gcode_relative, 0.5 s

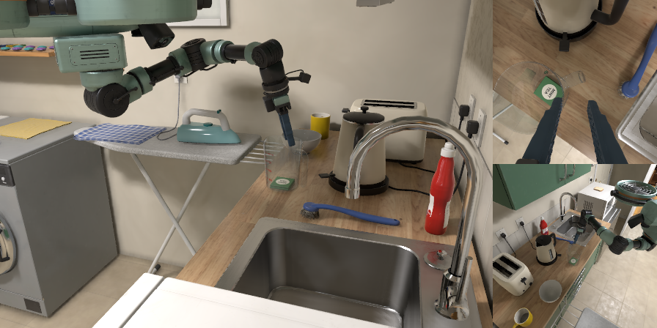R 501 -230 1091, 28 1 -96, -28 -95 -9, 34. Camera -61 -1167 1447, 39 85 -37, 91 -42 -2

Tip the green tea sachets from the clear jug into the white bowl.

G91 G1 X1.2 Y-21.4 Z-20.7 A-4.1 B-9.2 C18.4 S34.0
